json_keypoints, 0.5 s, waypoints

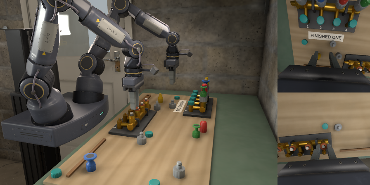R 389 -49 133, 0 0 -100, 1 -100 0, 23. L 461 343 145, 0 0 -100, 1 -100 0, 37. Base. Camera 715 -909 447, -32 91 -27, 94 33 -3
{"right": {"points": [388.9, -49.3, 253.0, 389.2, -27.7, 132.9, 389.6, -71.2, 133.0]}, "left": {"points": [460.8, 343.4, 264.5, 461.2, 314.9, 144.5, 460.7, 371.9, 144.5]}, "base": [0.0, 0.0, 0.000]}

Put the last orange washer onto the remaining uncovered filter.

{"right": {"points": [374.1, -45.8, 242.5, 374.0, -26.0, 122.5, 374.4, -65.8, 122.5]}, "left": {"points": [460.7, 343.2, 264.6, 461.2, 314.9, 144.6, 460.6, 371.8, 144.6]}, "base": [-0.1, 0.1, 0.000]}
